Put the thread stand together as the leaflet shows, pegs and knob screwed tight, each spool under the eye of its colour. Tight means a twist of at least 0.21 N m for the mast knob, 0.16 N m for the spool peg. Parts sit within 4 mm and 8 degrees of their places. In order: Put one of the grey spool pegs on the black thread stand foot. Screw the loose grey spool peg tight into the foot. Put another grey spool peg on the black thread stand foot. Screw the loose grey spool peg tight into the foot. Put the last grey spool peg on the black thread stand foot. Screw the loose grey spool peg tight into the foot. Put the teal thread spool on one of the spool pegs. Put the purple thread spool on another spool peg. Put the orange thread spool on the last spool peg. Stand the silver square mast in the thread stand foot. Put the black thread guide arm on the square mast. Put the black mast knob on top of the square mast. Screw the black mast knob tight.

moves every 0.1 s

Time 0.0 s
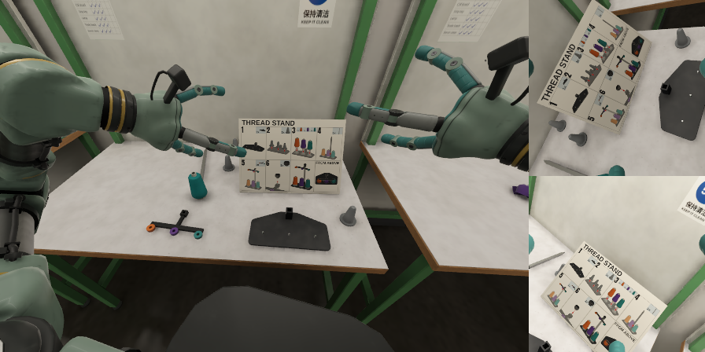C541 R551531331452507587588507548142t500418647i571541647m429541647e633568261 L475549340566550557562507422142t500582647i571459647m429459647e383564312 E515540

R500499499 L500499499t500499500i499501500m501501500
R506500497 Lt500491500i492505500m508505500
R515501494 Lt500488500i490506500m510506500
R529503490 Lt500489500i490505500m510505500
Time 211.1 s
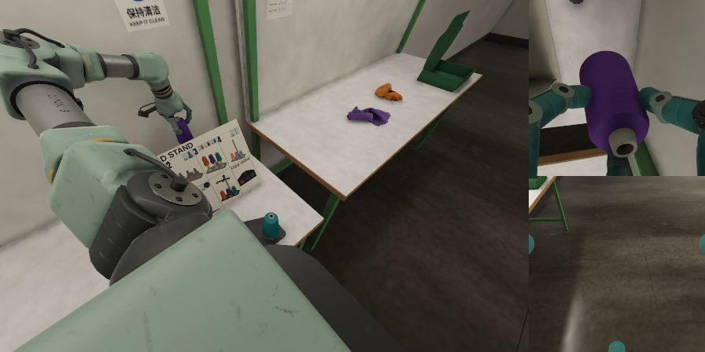C549 R656554211574535558540547421142t500418647i571541647m429541647e582532116 L413613411495597524405488530043t500529646i527484646m475485646e399532335 E550550

B429500500
B426500500
B425500500
B424500500
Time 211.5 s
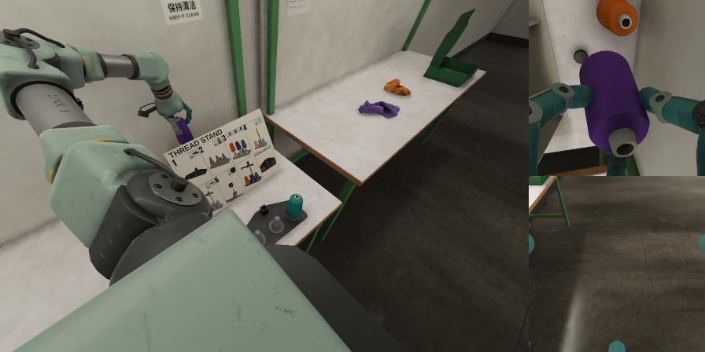C551 R657555208574534558540547421142t500418647i571541647m429541647e584533114 L414614408495597524405488530043t500529646i527484646m475485646e401533333 E550550

B424500499
B425501499
B428500500
B431500500
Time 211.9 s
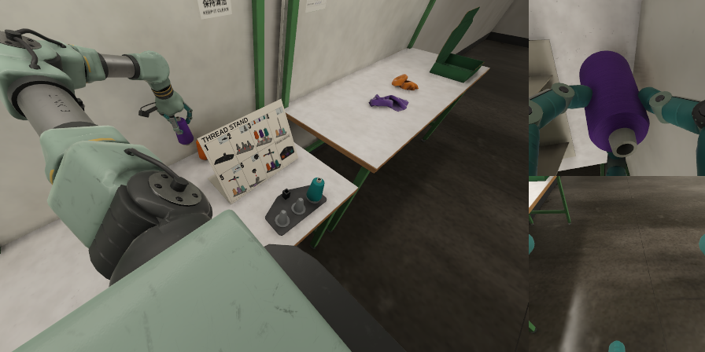C550 R661554211574534557539547421142t500418647i571541647m429541647e587532118 L419613413495597524405488530043t500529646i527484646m475485646e406532338 E550550

B435500500
B440501500
B446500500
B452500500
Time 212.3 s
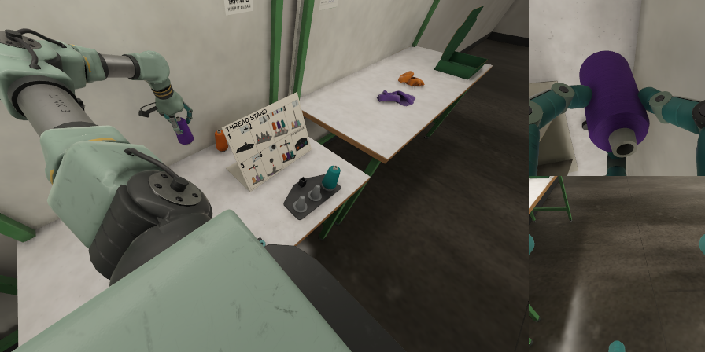C550 R659554208574534558540547421142t500418647i571541647m429541647e586533114 L416613408495597524405488530043t500529646i527484646m475485646e403533333 E550550

B459500500
R502500500 B467500500
B475500500
B484500500
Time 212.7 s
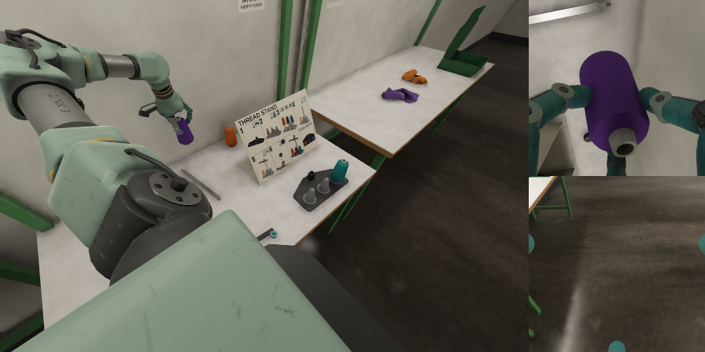C550 R658554205575534557539547421142t500418647i571541647m429541647e582533110 L417613408496597524406488531043t500529646i527484646m475485646e402533331 E550550

B492500500
Li480512491
hold
hold
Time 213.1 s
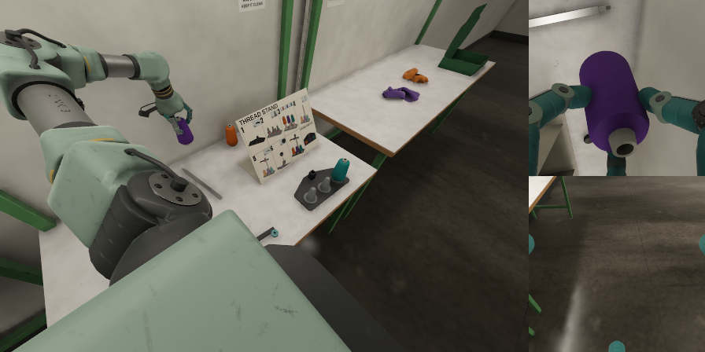C550 R658555206575534557539547421142t500418647i571541647m429541647e581533110 L418614408495597524406488531043t500528646i527484646m475485646e401533331 E550550

hold
hold
L507498492500502500500
L518498488500505500500
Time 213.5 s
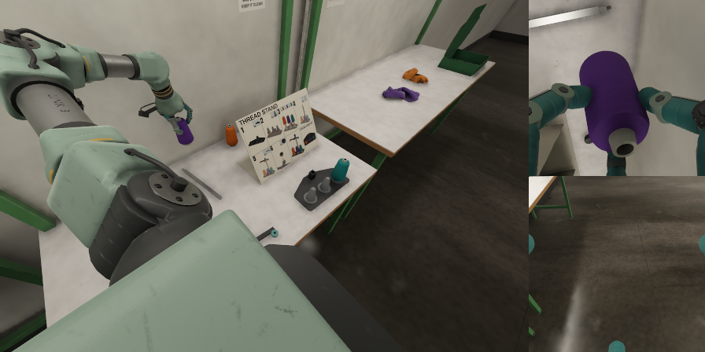C550 R658554205575534557539547421142t500418647i571541647m429541647e581533110 L418614407495597524406488531043t500528646i527484646m475485646e400533330 E550550

L533498480500509500500
L544498474500512500500
L553498467500515500500
L559499463499517500500
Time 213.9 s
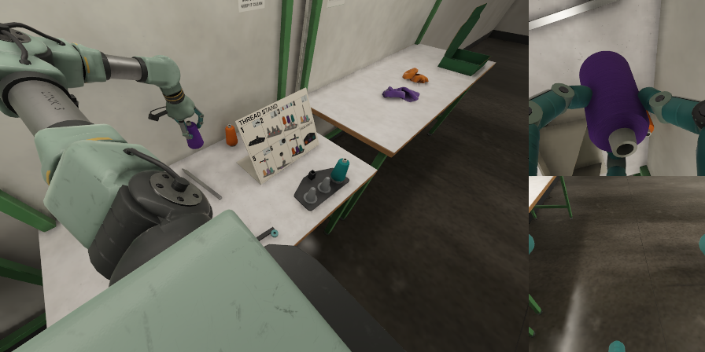C550 R658555205575534557539547421142t500418647i571541647m429541647e581533109 L431614400498597524411487543043t500528646i527484646m475485646e400530329 E550550

L562498461499518500500
L564499460499519500500e504503506
L565500461499519500500e506509510
L566501463499519500500
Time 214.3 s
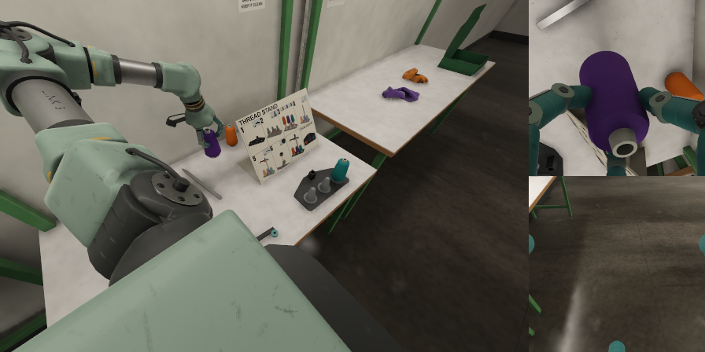C550 R658555205575534557539547421142t500418647i571541647m429541647e581533110 L451614388502597523421487560043t500528646i527484646m475485646e401530330 E550550

L567503465499518500500
L567504467499518500500
L568505470500518499500
L569506472500519499500
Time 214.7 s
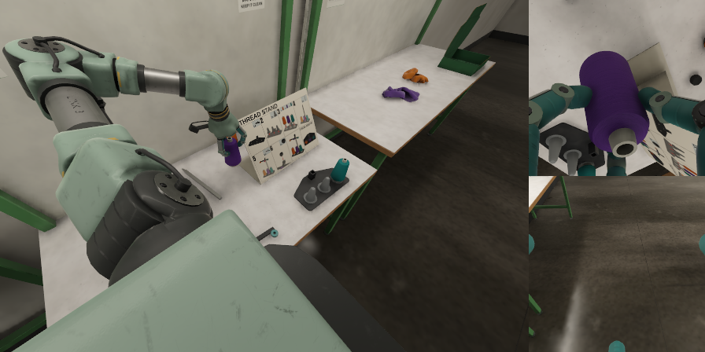C550 R658555205575534557539547421142t500418647i571541647m429541647e581533110 L472616378506597522434488574043t500528646i527484646m475485646e406537337 E550550

L570506476500519499500
L571507480499519500500
L572507484499518500500
L574507489499518500500e559565532
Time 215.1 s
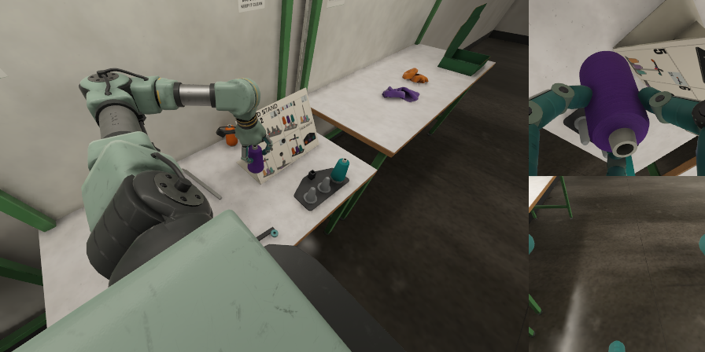C550 R658555205575534557539547421142t500418647i571541647m429541647e581533110 L494618372510598519450489586043t500528646i527484646m475485646e417554347 E550550

L574507493500518500500
L575507496500519500500
L575509498500519500500
L574510500500519500500
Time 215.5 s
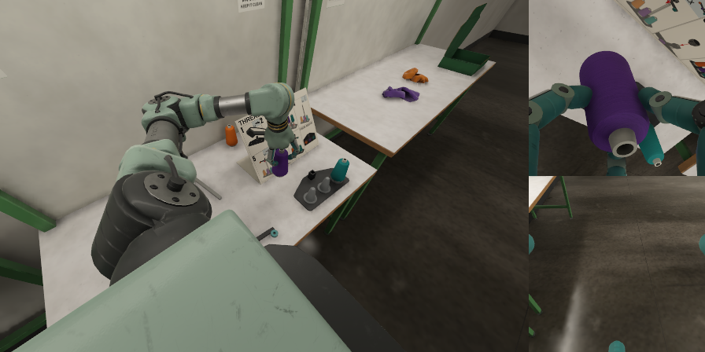C550 R658555205575534557539547421142t500418647i571541647m429541647e580533109 L517621370514598516468489594043t500528646i527484646m475485646e437571355 E550550

L574512502500519500500
L573513505500518500500t501485495m516510493
L573514506500518500500
L571514507500518500500
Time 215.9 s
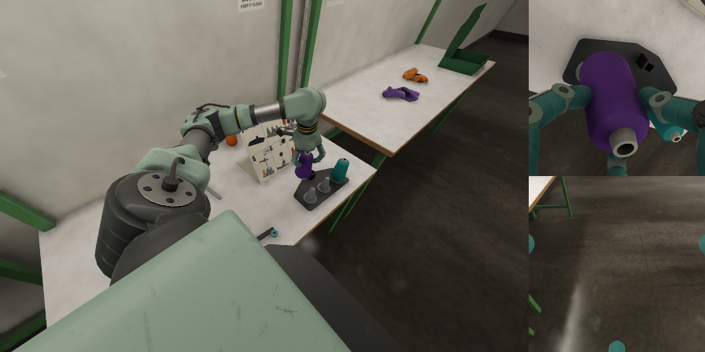C550 R658555205575534557539547421142t500418647i571541647m429541647e580533109 L540626372516598512487490599043t500529646i527484646m475485646e459581357 E550550

L567512506500517499500
L559511505500515499500
L547508504501512499500
L536507503501510499500
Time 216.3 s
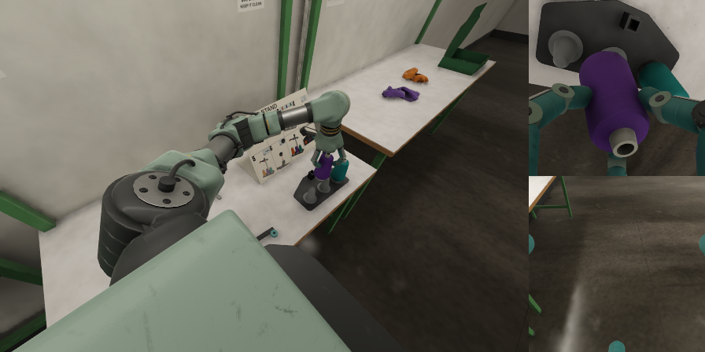C550 R657555205575534557539547421142t500418647i571541647m429541647e580533109 L558630373518598509503490599043t500529646i527484646m475485646e478586355 E550550

L526504503501507499500
L518503502500505500500
L510501501t501485495i479513491
hold
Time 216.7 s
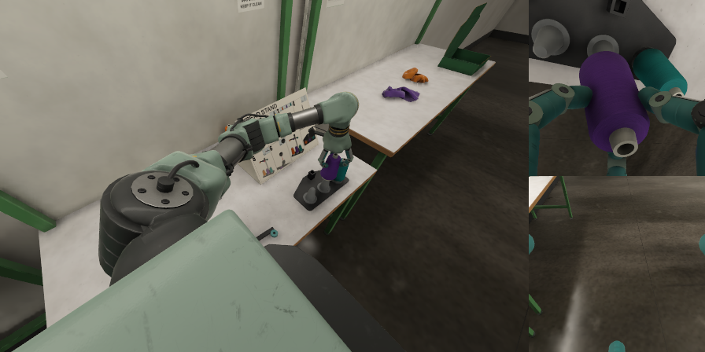C550 R657555205575534557539547421142t500418647i571541647m429541647e579533109 L564631374518598508509490599043t500529646i527484646m475485646e486586354 E550550

hold
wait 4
L498498501
hold
hold
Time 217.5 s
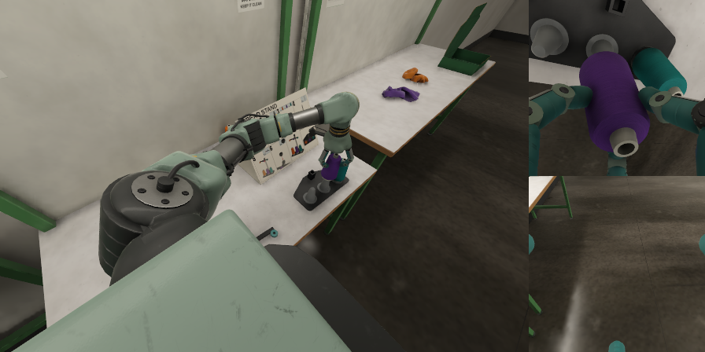C550 R657555205575534557539547421142t500418647i571541647m429541647e580533109 L565631374518598508509490599043t500529647i527484646m475486646e486586353 E550550

L498498501
hold
hold
hold
L500503500501500499500
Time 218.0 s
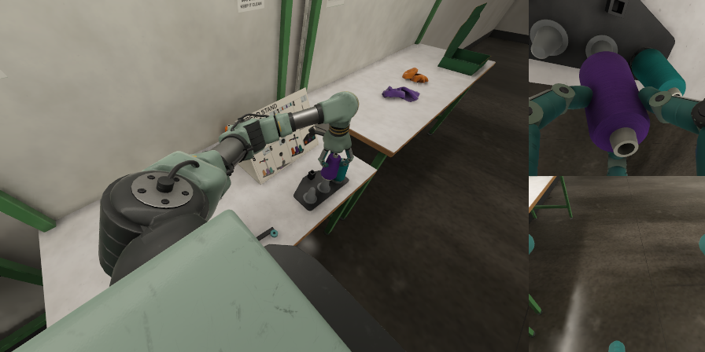C550 R657555205575534557539547421142t500418647i571541647m429541647e580533109 L564631374518598508509490599043t500529646i527484646m475486646e486586353 E550550

L500508500502500499500
L501518500t501485494i480514490m516508493
L501526500502500499500
L500533501e502522489
